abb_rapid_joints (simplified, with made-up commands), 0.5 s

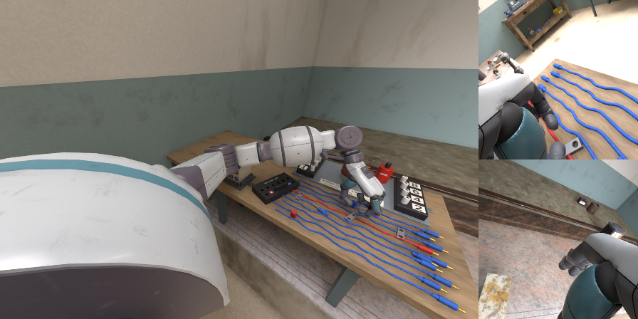R joints 114 39 -45 99 57 -105 42, 805 -215 359, 0 0 -100, 100 -1 0, 119, tips 21 -14 152, 30 130 154, 6 130 155. L joints 83 59 -41 96 102 -80 -53, 713 323 50, 0 -4 -100, -17 98 -4, 10, tips 24 -37 133, 26 -79 136, 9 -54 93. Torso joints 345. Base. Head 70 31. Camera 193 85 498, 29 80 -52, 94 -34 0
T_ROB_R: MoveAbsJ [114.4,39.5,-44.5,99.0,57.4,-105.5,41.5], v10, fine, tool0;
T_ROB_R: g_MoveTo 119.0;
T_ROB_R: Set_thumb [21.3,-13.6,151.9];
T_ROB_R: Set_index [29.9,129.6,153.6];
T_ROB_R: Set_middle [5.7,130.3,154.5];
T_ROB_L: MoveAbsJ [82.7,58.7,-41.5,95.7,102.3,-79.9,-52.8], v10, fine, tool0;
T_ROB_L: g_MoveTo 9.6;
T_ROB_L: Set_thumb [24.0,-36.7,133.2];
T_ROB_L: Set_index [25.9,-79.5,135.6];
T_ROB_L: Set_middle [8.7,-54.0,92.7];
Set_torso [344.9];
Set_base [0.0,0.0,0.0];
Set_head [70.0,31.2];

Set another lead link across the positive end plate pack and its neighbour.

T_ROB_L: MoveAbsJ [81.5,58.4,-41.6,95.3,101.7,-79.0,-53.7], v30, fine, tool0;
T_ROB_L: g_MoveTo 10.0;
T_ROB_L: Set_thumb [23.9,-35.8,133.2];
T_ROB_L: Set_index [25.8,-80.4,135.6];
T_ROB_L: Set_middle [8.7,-54.1,92.9];
